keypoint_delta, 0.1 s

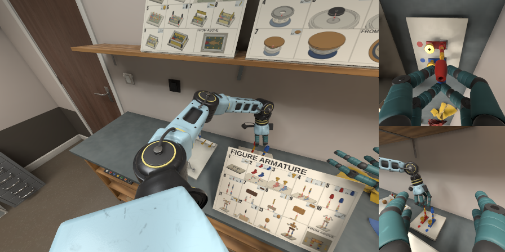R 512 318 245, -10 8 99, 100 0 10, 112, tips 19 -66 131, 19 66 131, -19 66 131, -19 -66 131. L 387 501 483, 26 96 -9, 34 0 94, 14, tips 19 14 130, 19 -17 130, -19 -7 130, -19 4 131. Base. Head 72 38. Camera 655, 0 62 78, 100 0 0

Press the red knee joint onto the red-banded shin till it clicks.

R500500500t500500500i500500500m500500500r500500500 L499499501495500486505500513t500491497i499516494m500515492r500484491
